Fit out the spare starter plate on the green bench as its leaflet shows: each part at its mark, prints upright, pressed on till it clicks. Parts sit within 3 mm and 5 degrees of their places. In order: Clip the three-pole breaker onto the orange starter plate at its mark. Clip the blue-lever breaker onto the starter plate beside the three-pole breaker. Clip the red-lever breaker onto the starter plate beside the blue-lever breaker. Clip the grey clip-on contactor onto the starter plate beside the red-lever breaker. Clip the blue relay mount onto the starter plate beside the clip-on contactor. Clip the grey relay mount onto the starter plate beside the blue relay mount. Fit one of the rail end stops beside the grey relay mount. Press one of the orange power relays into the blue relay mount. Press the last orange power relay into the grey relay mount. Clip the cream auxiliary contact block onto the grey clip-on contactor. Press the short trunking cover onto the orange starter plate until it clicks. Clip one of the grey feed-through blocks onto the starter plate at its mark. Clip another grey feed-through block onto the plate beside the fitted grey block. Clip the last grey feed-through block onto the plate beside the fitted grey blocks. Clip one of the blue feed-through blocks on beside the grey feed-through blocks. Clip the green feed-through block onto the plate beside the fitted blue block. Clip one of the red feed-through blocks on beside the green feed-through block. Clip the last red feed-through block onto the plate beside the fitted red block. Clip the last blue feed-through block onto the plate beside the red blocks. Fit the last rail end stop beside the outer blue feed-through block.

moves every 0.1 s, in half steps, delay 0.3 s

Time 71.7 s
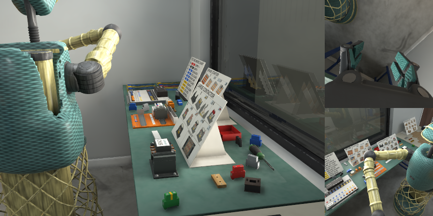C515 R316593780500600500450500587084e425512734

B564500499
B564500499
B562500499
B559500500
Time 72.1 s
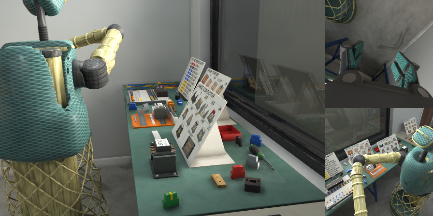C515 R317593807500600500451500587084e425512761

B556500500
B551500499
B545500499
B539500500
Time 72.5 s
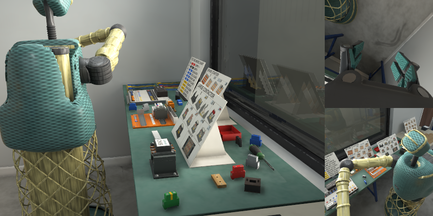C515 R318593833500600500451500587084e426512786

B532500500
B523500499
B515500500
B507500500
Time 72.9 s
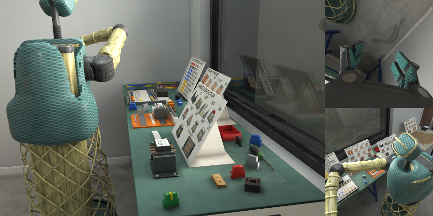C515 R318593851500600500451500587084e427512803

B501500496
B499500489
B500500480
R503500501 B500500471
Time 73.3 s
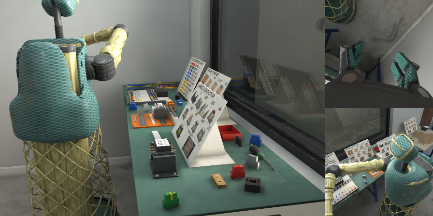C515 R319593855500600500451500587084e427512807

B499500462
R504498498 B499500454
B500500447
B500500440
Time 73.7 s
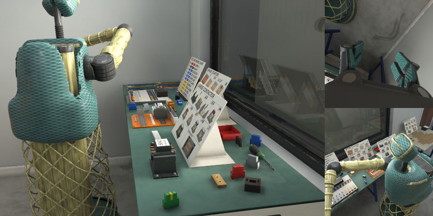C515 R335593857500600500459500591084e439512801

B500500434
B500500429
R501498497 B500500425
B500500421
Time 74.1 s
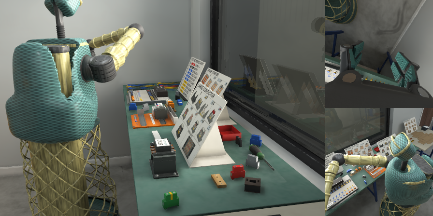C515 R369593858500600500475500597084e461512784

B500500419
B500500418
B500500418
B500500418
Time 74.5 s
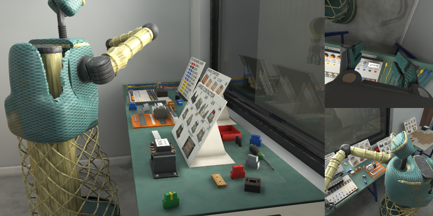C515 R413593851500600500499500600084e485512757

R500500500 B500500420
B500500423
B500500427
B500500431
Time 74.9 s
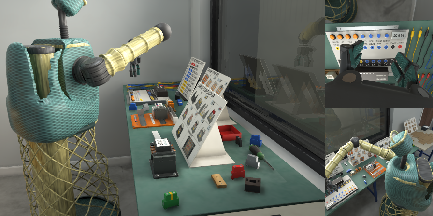C515 R456593832500600500523500597084e503512724

B500500436
R498500501 B500500442
B500500450
B500500457
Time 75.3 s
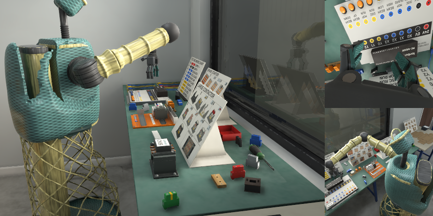C515 R488593808500600500543500590084e511512693

R497500503 B500500465
B500500474
B500500483
R497498503 B500500491
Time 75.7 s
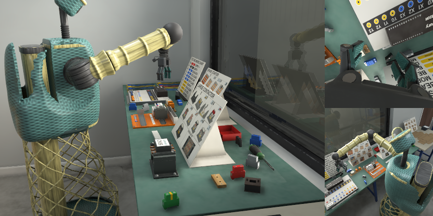C515 R505593790500600500555500584084e513512672

hold
hold
hold
hold
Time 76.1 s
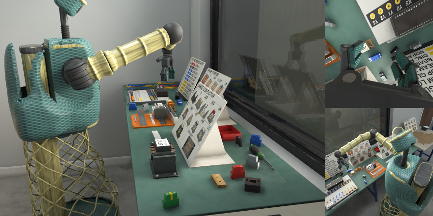C515 R509593785500600500557500582084e513512667

R507506497500496500500
R516514493500490500500
R534524483500480500500
R548534476500468500500
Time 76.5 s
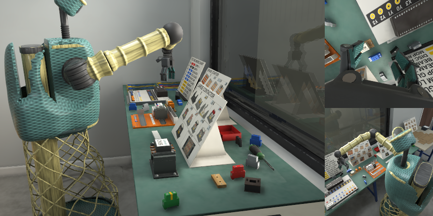C515 R509593785500600500556500583084e513513667

R554544473500456500500
R553550476500450500500
R548554476500448500500
R542558477500448500500
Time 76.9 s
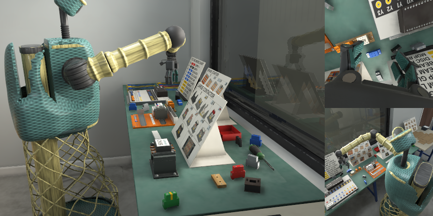C515 R518600781500600500536500593084e517519663

R538560478500452500500
R536556482502460499500
R521544488502474499500
R506528495500488500500
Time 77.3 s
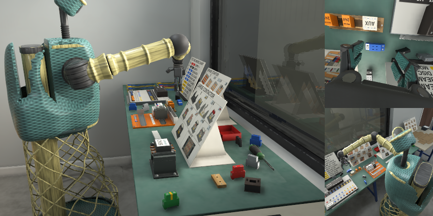C515 R528613776499600500499500600084e521529659

R500512500499494498500
hold
R498500501
hold
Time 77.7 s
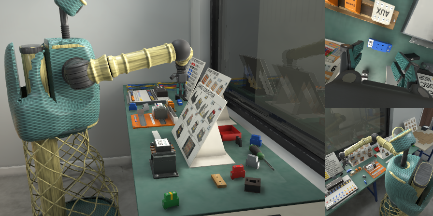C515 R531620774500600500485500599084e522534658

hold
hold
R500508500500500500477
R499518498
R499528498
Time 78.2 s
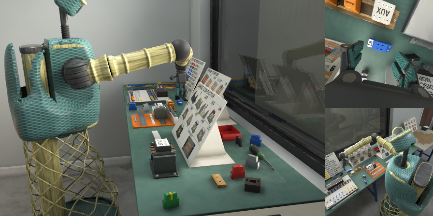C515 R531620774500600500485500599084e522534658

R499530498500502500488
R500526500
R500518500500500500481
R500510500
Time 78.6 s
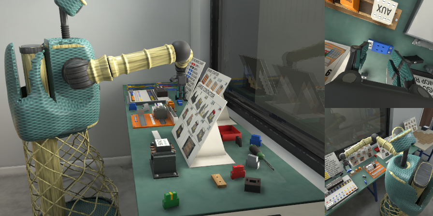C515 R531625774500600500486500599051e522536658

hold
hold
R499492498
R499478498
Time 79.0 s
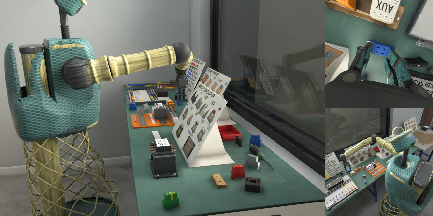C515 R531627774500600500486500599043e522538659

R497460493
R493452479
R486446456
R480442432501502502500
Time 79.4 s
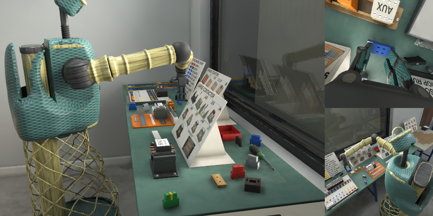C515 R530622773500600500486500599043e522535657

R477442416499512503500
R476444408498524501500
R474450404498532501500
R474456400498540501500
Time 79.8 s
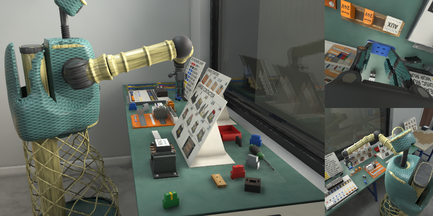C515 R527611760500600501489499599043e523526643

R476462399499546503500
R477464396499550503500
R478468394496552502500
R478472394496554502500
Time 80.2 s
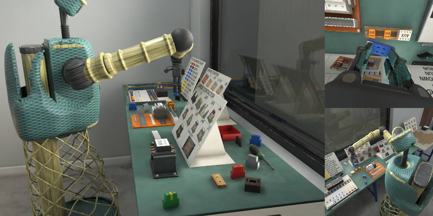C515 R522602739501600501518499598043e522517621

R476478394498556501500
R476482394498558501500
R477488392498558501500e467496394
R478492394499556503500e465506393
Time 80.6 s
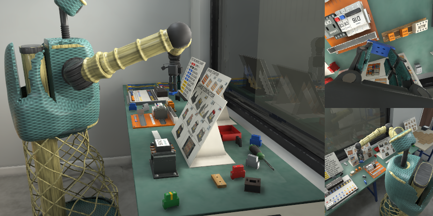C515 R517596716500600501554499584043e517511599

R475502393499554503500e461510395
R474508393498552501500e458516394
R471520397498548501500
R468534405498546501500
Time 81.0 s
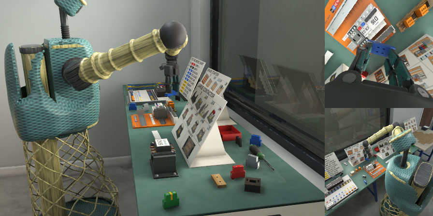C515 R512594693500600501584500555043e509512575

R463552422498540501500
R457566445498532501500
R458574475498520501500
R461572502498510501500
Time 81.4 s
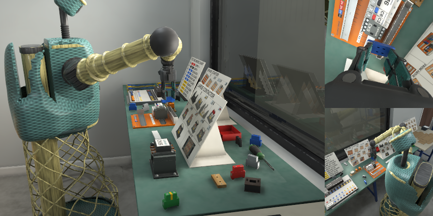C515 R505602673500600501597500524043e500518555

R473554512
R485534511e516514515
R494516505
hold
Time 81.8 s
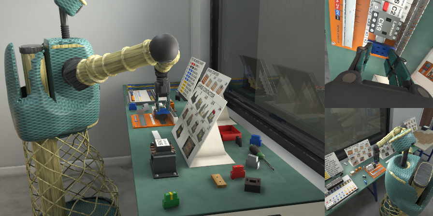C515 R497616671500600499599500514043e503522557

hold
hold
hold
hold
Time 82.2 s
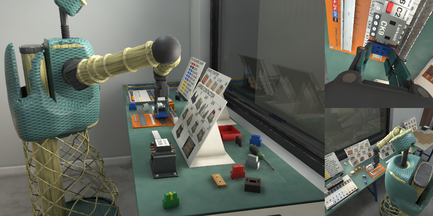C515 R497619671500600500599500514043e504524557

hold
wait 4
R501504506502502499500
R500508511
R501514513
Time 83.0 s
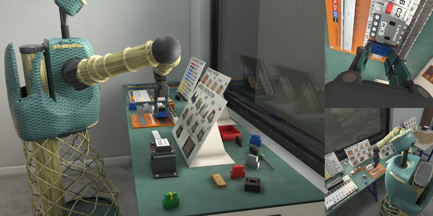C515 R497619671500600500599500514043e504524557

R499518512
R499518507
R499514503
R499514503
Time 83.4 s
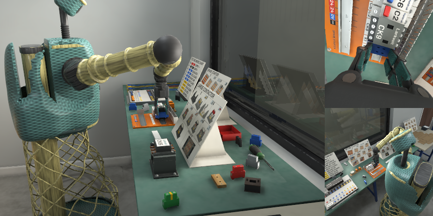C515 R497621674500600500599500514043e506524560

R499516503
R499520503
R498522501497500499500
R498528501
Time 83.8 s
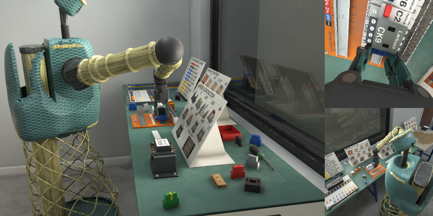C515 R497625674500600501599500513043e507525561

R500532500
R500534500
hold
hold
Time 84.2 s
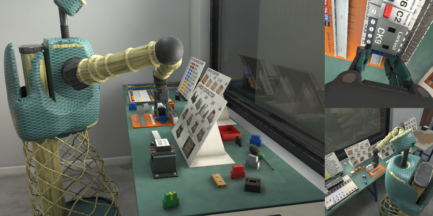C515 R497625674501600501599499513043e507525562

hold
R498518501498500501500
R498506501500500500500
R498500501
R499496503
